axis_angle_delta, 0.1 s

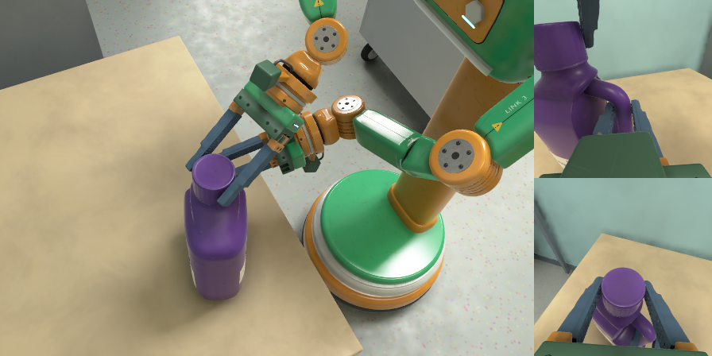R 521 47 270, 79 20 -57, 24 -97 0, 57. L 493 -16 178, 96 -13 -24, -14 -99 0, 24. Camera 639 364 834, -28 -44 -85, -89 46 6

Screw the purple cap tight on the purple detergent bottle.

right position: -0.1 -0.1 0.0; rotation: -0.06 0.05 -1.00 10.0; gripper: 4.7
left position: 0.1 0.0 0.0; rotation: 0.12 0.95 -0.28 0.4; gripper: 0.0
